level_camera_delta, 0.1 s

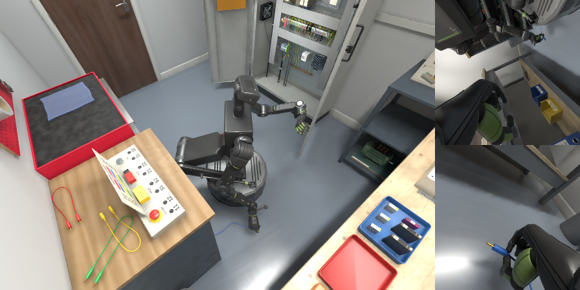R 176 1641 483, 5 100 1, 9 1 -100, 0, tips 18 35 106, 19 56 108, 6 44 67, -10 42 60, -21 40 54. L 556 1131 971, 52 30 -80, 84 -1 54, 15, tips 17 -26 106, 17 -68 108, 6 -44 74, -10 -40 66, -22 -39 60. Base. Camera 1724, -6 78 62, 100 7 0

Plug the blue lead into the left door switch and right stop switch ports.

Rt500501499i500498499m500500500r500500499l500500500 L500500500500500500501t500500500i499500500m500500500l500500500 B500500500
